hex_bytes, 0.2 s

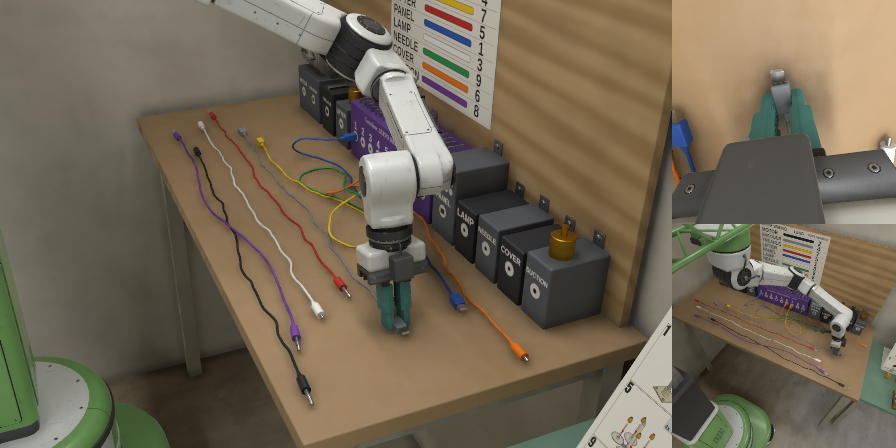R 81 699 979, 7 98 -18, -93 0 -37, 16. Base. Camera 1553, -1 48 88, 100 2 0

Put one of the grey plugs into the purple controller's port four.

8057F9769800800800FF0800800800
